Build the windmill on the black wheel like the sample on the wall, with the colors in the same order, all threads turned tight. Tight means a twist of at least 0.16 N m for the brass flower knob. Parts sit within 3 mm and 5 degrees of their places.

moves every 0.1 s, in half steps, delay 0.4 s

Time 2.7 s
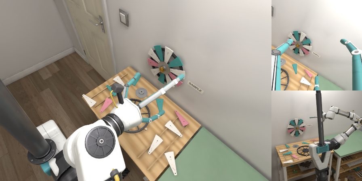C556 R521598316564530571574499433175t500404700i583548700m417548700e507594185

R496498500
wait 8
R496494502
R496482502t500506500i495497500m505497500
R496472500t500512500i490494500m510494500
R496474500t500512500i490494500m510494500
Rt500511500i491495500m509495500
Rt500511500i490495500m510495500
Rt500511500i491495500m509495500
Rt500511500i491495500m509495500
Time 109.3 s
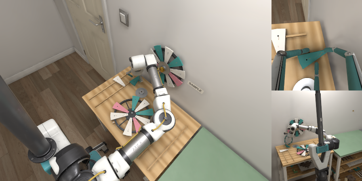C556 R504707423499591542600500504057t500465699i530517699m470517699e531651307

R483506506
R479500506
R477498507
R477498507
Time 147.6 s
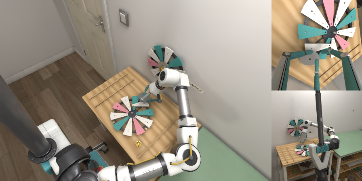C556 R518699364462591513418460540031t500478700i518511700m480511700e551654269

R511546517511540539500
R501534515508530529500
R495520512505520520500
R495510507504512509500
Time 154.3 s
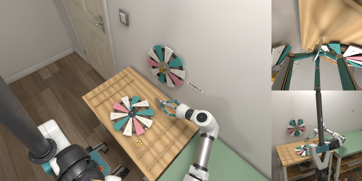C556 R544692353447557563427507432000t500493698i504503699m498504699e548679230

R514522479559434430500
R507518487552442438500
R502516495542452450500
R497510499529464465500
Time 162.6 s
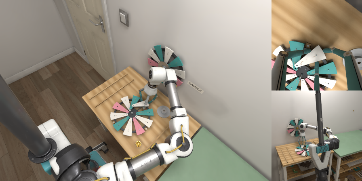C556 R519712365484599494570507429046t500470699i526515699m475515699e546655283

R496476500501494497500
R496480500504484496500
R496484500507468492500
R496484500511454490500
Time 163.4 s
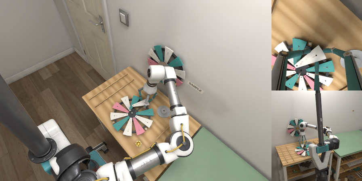C556 R519708365488599495578506438046t500471699i526515699m475515699e546652283

R497504499505484497500
R497500499
R497498499500498500500
hold
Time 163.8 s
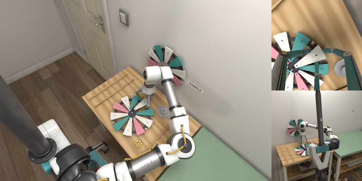C556 R519708365495600500593505465046t500471699i526515699m475515699e547651281

hold
R496502500503500496500
R495504498504500491500
R495508498504500491500
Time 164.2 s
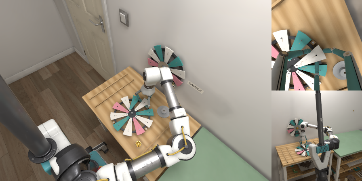C556 R519708365495600502595505469046t500471699i526515699m475515699e547652280

R495510498
R497512499
R497512499
hold
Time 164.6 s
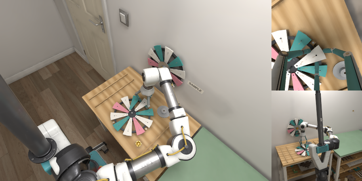C556 R518709365498600503595503470046t500471699i526515699m475515699e547652280

hold
hold
Rt500506499i492495498m507495499
Rt500502499i497498499m502498499
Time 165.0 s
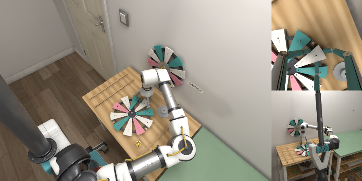C556 R518711365500600504595501469046t500471699i526515699m475515699e547652279

Rt500499500i501500500m499500500
Rt500499500i501501500m499501500
Rt500498500i502501500m499501500
Rt500498500i502501500m498501500
Rt500497500i503501500m497501500
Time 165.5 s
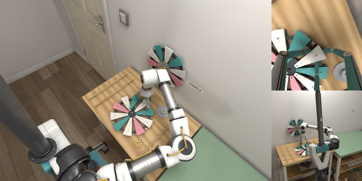C556 R518711365500600504595501469047t500470699i526516699m474515699e547652279

Rt500497500i502501500
R498496501m498501500
R498488501
R496478502500498500500
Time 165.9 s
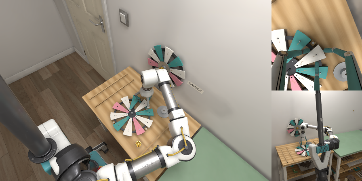C556 R518711365500600504595501469052t500467699i529517699m472516699e547652279

R486468507499488503500
R471464517496476504500
R444470535488458508500
R422480550484446508500
R420498549484446508500e455484588
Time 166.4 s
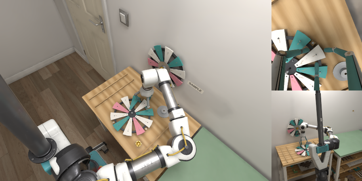C556 R518710365500600504595502470057t500465699i530517699m470517699e547652280

R437508539487456506500e462480566
R465510520493474504500e479484533
R484504508
hold
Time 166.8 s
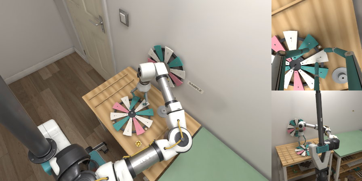C556 R511705370495600498599505490057t500465699i530517699m470517699e543649289

hold
hold
R498508501503500501500
R498520501
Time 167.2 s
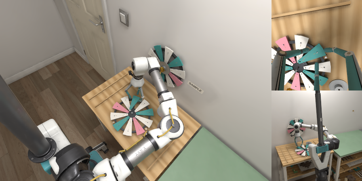C556 R502706374494599491599507510057t500465699i530517699m470517699e538646298

R500526500
R499524498
R497516499
R497512499
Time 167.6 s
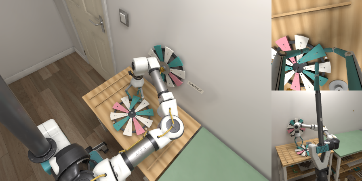C556 R502707374493599491599507510057t500465699i530517699m470517699e538646298

hold
hold
hold
hold
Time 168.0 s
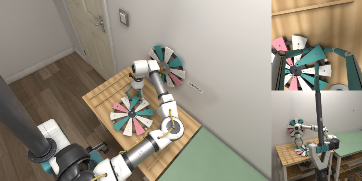C556 R503711374493599492599508510057t500465699i530517699m470517699e538649297

Rt500505500i496497500m504498500
Rt500510500i491495500m509495500
Rt500502500i496498500m503498500
Rt500505499i492495498m507496498
Rt500507498i488493497m510494497
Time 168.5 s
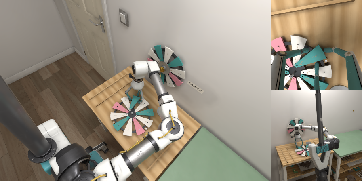C556 R503712374493599492599508510057t500465699i530517699m470517699e538650297

Rt500508498
R496496500i489494497
R496492500
R497486499
R497478499m509494498
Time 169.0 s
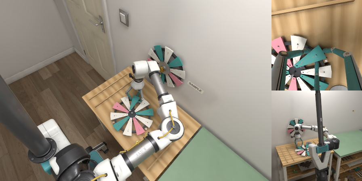C556 R503712374493599492599508510047t500470699i526515699m475515699e538650297

R497478499502494499500
R497482499504486500500
R497488499508478498500
R497492499511472499500
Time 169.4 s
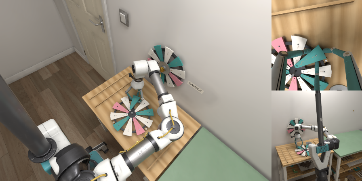C556 R503711374493599492599508510046t500470699i526515699m475515699e538649297

R496492497511472499500
R496494497508478498500
hold
R498498501502494499500
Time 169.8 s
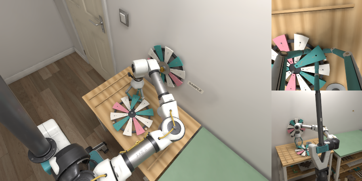C556 R503709375494600494598507519046t500470699i525515699m475515699e539648297

hold
hold
hold
R497502499504504496500
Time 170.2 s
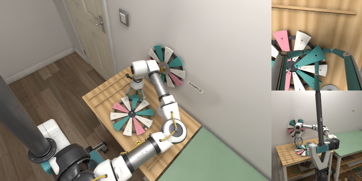C556 R503708374495600498595505531046t500470699i525515699m475515699e540648294

R496506497507504492500i491493497m509493497
R496510496506504490500
R495510498
R496512500
R496512502
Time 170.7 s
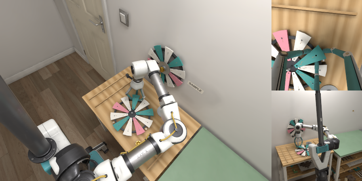C556 R503708375496600499595505531046t500470699i525515699m475515699e540648294

R497508499
hold
hold
hold
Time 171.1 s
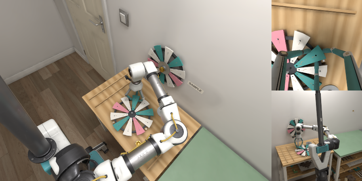C556 R503710374500600502596500530046t500470699i525514699m475514699e541648293

Rt500504499i495497499m505497499
Rt500499500i499500500m500500501
Ri501500500m499500500
Rt500499500i501501500m499501500
Rt500498500i502501500m498501499
